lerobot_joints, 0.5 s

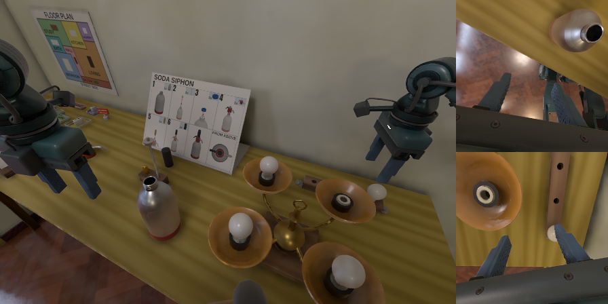R joints 106 55 -106 91 -80 87 -49, 496 -314 197, 1 1 -100, 99 -11 0, 66. L joints 122 75 -106 128 -75 97 -133, 331 301 247, 0 0 -100, -9 -100 0, 62. Torso joints 350. Base. Camera 114 7 528, 77 7 -63, 9 -100 0
{"right_j1.pos": 106.4, "right_j2.pos": 54.9, "right_j3.pos": -105.7, "right_j4.pos": 91.4, "right_j5.pos": -80.5, "right_j6.pos": 87.1, "right_j7.pos": -48.7, "right_grip.pos": 60, "left_j1.pos": 122.3, "left_j2.pos": 75.5, "left_j3.pos": -105.8, "left_j4.pos": 128.0, "left_j5.pos": -74.5, "left_j6.pos": 97.4, "left_j7.pos": -132.8, "left_grip.pos": 56, "t1.pos": 349.5, "forward.pos": 0.0, "left.pos": 0.0, "turn_left.pos": 0.0}

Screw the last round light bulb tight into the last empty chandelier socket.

{"right_j1.pos": 95.5, "right_j2.pos": 53.7, "right_j3.pos": -105.5, "right_j4.pos": 73.3, "right_j5.pos": -83.4, "right_j6.pos": 79.8, "right_j7.pos": -98.9, "right_grip.pos": 60, "left_j1.pos": 122.3, "left_j2.pos": 75.5, "left_j3.pos": -105.8, "left_j4.pos": 128.0, "left_j5.pos": -74.5, "left_j6.pos": 97.4, "left_j7.pos": -132.8, "left_grip.pos": 56, "t1.pos": 349.6, "forward.pos": 0.0, "left.pos": 0.0, "turn_left.pos": 0.0}
